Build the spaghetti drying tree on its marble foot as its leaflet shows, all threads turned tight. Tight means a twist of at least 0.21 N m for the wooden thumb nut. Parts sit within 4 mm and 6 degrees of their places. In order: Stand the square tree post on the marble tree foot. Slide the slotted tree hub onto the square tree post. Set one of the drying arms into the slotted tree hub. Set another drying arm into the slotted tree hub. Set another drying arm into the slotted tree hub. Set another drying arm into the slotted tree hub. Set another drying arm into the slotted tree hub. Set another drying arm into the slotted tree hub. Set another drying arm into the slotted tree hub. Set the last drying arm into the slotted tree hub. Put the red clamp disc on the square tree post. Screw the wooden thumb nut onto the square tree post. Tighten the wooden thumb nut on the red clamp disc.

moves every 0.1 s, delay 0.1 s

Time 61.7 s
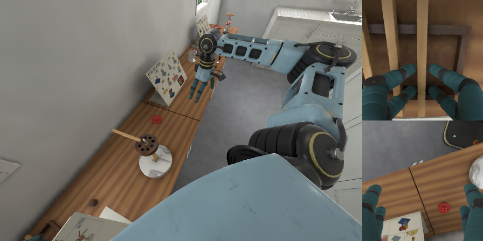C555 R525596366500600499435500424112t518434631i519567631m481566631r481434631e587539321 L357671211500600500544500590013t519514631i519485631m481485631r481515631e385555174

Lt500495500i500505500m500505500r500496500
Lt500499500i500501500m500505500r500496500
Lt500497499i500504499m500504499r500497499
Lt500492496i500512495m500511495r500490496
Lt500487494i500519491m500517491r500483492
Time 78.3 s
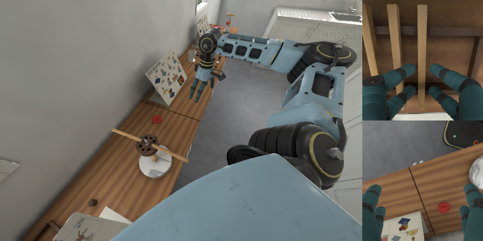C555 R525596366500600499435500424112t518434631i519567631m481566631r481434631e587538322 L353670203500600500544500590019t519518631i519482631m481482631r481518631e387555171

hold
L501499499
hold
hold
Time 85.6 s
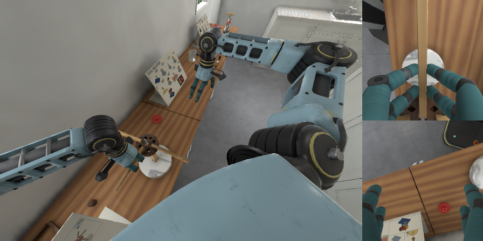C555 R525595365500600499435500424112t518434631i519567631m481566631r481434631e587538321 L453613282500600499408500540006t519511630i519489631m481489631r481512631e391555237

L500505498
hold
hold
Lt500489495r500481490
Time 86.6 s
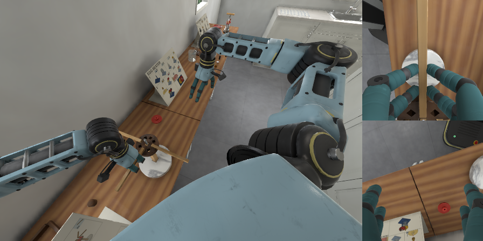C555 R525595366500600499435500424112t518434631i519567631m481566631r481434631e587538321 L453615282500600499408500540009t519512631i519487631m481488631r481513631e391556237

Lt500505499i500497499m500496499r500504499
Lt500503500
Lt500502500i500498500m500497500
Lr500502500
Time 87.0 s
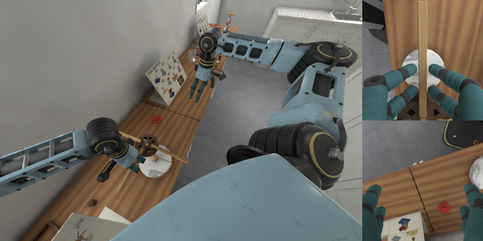C555 R525595366500600499435500424112t518434631i519567631m481566631r481434631e587538321 L453615282500600499408500540017t519517630i519484630m481484631r481517631e391556237

Lt500501500
Li500499500m500499500
L500494499m500499500
L500484499i500499500
L492477496500502500500
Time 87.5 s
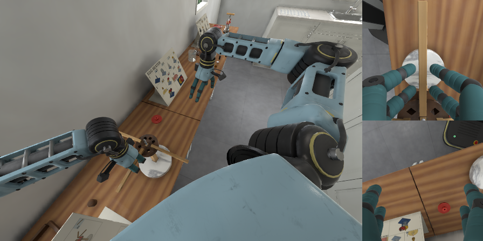C555 R525595366500600499435500424112t518434631i519567631m481566631r481434631e587538321 L453613282500600499408500540019t519517630i519483631m481482631r481518631e391555237

L479477492500505500500
L462485488500509500500
L446498483500513500500
L436510480500517500500
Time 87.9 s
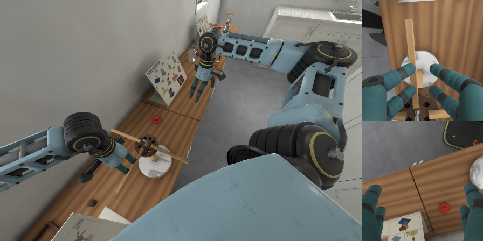C555 R525595365500600499435499424112t518434631i519567631m481566631r481434631e587538321 L442607279500600499412500548019t519517630i519482631m481482631r481518631e385552228

L432518478500520500500
L432522478500521501500
L433524477500523501500e491499443
L434525475500524501500e496498448
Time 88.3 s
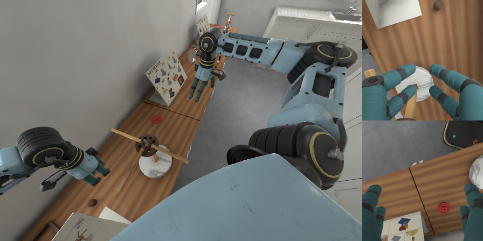C555 R525595366500600499435499424112t518434631i519567631m481566631r481434631e587538321 L419614272500600499427501568019t519517630i519482631m481482631r481518631e380553207

L435526471500525501500e499496449
L437526466500525501500
L440527461500526501500
L443527458500527501500
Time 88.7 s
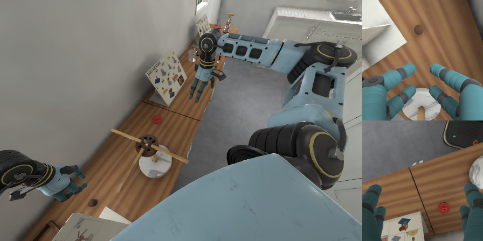C555 R525595366500600499435499424112t518434631i519567631m481566631r481434631e587538321 L397624262500600499450501587019t519517630i519482631m481482631r481518631e381552189

L446527454500527501500
L449526452500527501500
L451526450501527500500
L453526448500527500500
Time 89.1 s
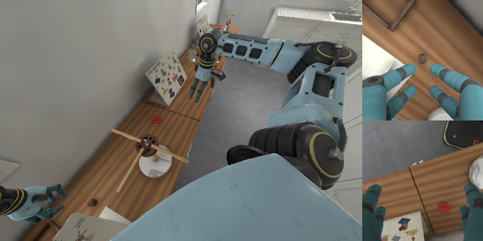C555 R525595366500600499435500424112t518434631i519567631m481566631r481434631e587538321 L379633246500600500480500598019t519517630i519482631m481482631r481518631e385551175

L454526446500526501500
L456526445500525501500
L457526443500524501500
L459526442500523500500
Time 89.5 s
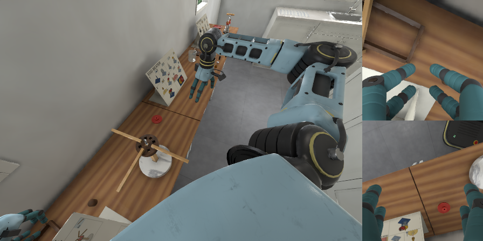C555 R525595366500600499435500424112t518434631i519567631m481566631r481434631e587538321 L363643228501600500510500599019t519517630i519482631m481482631r481518631e388549167

L460525441500522501500
L463523444501520501500
L467521448500517501500
L472519454500514501500
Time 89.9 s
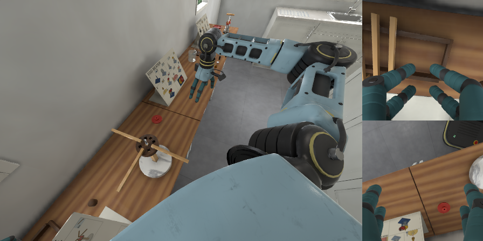C555 R525595366500600499435500424112t518434631i519567631m481566631r481434631e587538322 L350651208501600500534499594019t519517630i519482631m481482631r481518631e390549164

L477516461500511501500
L483511471500508501500
hold
L497501494
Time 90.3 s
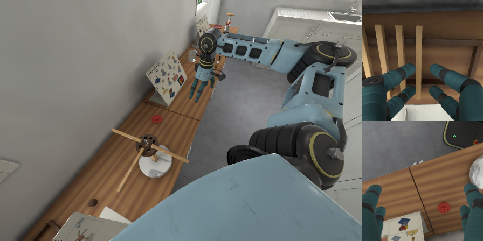C555 R525595366500600499435500424112t518434631i519567631m481566631r481434631e587538322 L343656198500600500544499590019t519517630i519482631m481482631r481518631e390550165

hold
hold
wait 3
L502500500
hold
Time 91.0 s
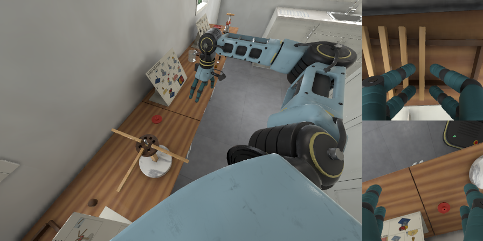C555 R525595366500600499435500424112t518434631i519567631m481566631r481434631e587538322 L343656197500600500544500590019t519517630i519482631m481482631r481518631e390550164

hold
L502499500
hold
L501499500
L501500499
L506506497
L511513494
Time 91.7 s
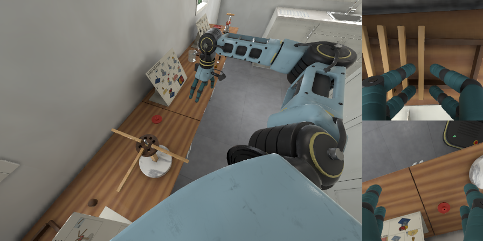C555 R525595366500600499435500424112t518434631i519567631m481566631r481434631e587538322 L344656197500600500544500590019t519517630i519482631m481482631r481518631e390549164

L514524492
L513531492
L509532494
L506528497
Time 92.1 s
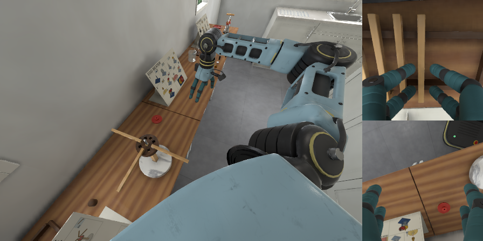C555 R525595366500600499435500424112t518434631i519567631m481566631r481434631e587538322 L348665195500600500544500590019t519517630i519482631m481482631r481518631e388552167

L503518499
hold
L501501499
hold
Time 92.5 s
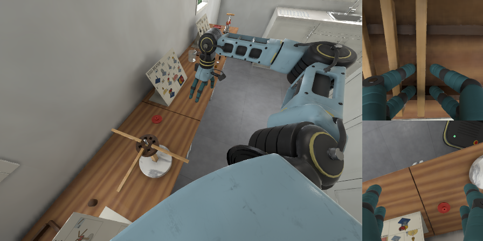C555 R525595366500600499435500424112t518434631i519567631m481566631r481434631e587538321 L349671195500600500544500590019t519517630i519482631m481482631r481518631e388555169

hold
Lt500496500i500504500m500505500r500496500
hold
Li500504500r500496500
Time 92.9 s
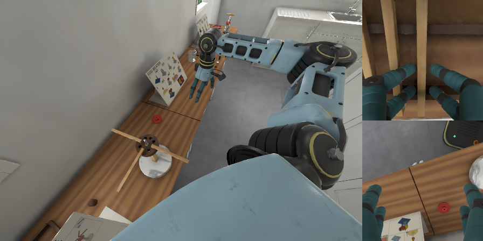C555 R525595366500600499435500424112t518434631i519567631m481566631r481434631e587538322 L349671195500600500544500590016t519516630i519484631m481484631r481517631e388555169

Lt500496500i500504500m500505500r500496500
Li500504500m500505500r500496500
Lt500496500i500504500m500505500r500496500
Lt500499499i500504498m500504498r500496498
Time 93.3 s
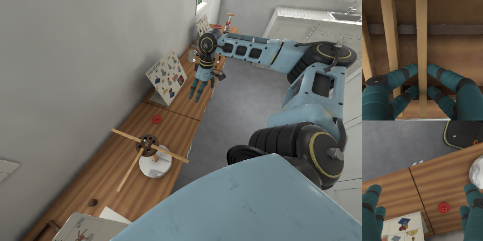C555 R525595366500600499435500424112t518434631i519567631m481566631r481434631e587538322 L349671195500600500544500590009t519512631i519487631m481488632r481513631e388555169

Lt500494497i500511495m500511494r500489495
Lt500489494i500518491m500518490r500482491
Lm500519491
L501498499r500482492
L501489500t500490496i500517492
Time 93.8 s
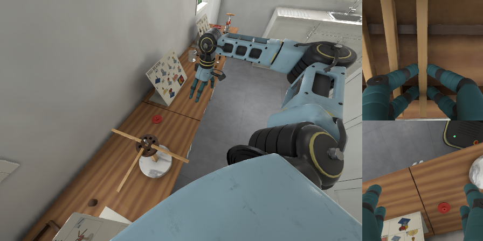C555 R525595366500600499435500424112t518434631i519567631m481566631r481434631e587538322 L349671195500600500544500590007t519511630i519489630m481489630r481512630e388555169

L501477500
L502463504500501500500m500518491
L506454509500502500500
L513452525500505500500
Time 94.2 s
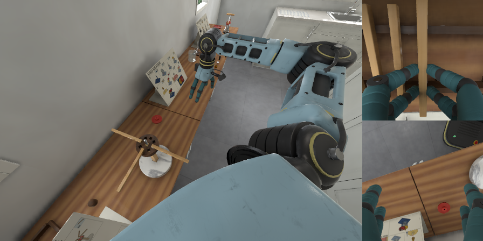C555 R525595366500600499435500424112t518434631i519567631m481566631r481434631e587538322 L349662195500600500545500590007t519511630i519489630m481489631r481512630e391549163

L521453541500508500500
L527457554500511499500
L530461559500513499500
L531464562500514499500
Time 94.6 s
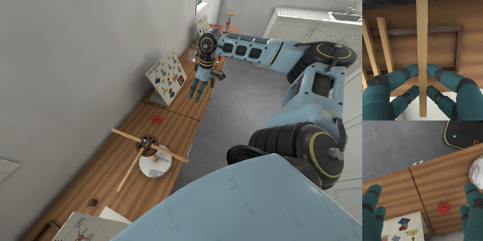C555 R525595366500600499435500424112t518434631i519567631m481566631r481434631e587538322 L356647209500600500553500585007t519511630i519489630m481489631r481512630e392546161

L531466563500514500500
L532467563500515500500
L532468563500516500500
L534469563500517499500
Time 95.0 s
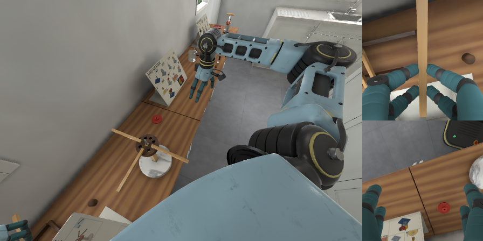C555 R525595366500600499435500424112t518434631i519567631m481566631r481434631e587538322 L366635231499600500567501574007t519511630i519489630m481489631r481512630e388548167

L534469562500517499500
L536469561500517499500e483510544
L539469559500517500500
L541468558500518500500
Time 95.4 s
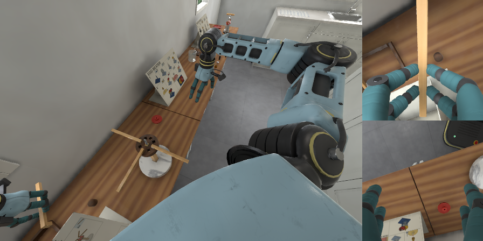C555 R525595366500600499435500424112t518434631i519567631m481566631r481434631e587538321 L378624253500600499580500559007t519511630i519489630m481489631r481512630e383552180

L543468555500518500500
L545468554501518499500
L547468552501518499500
L550468550501519500500
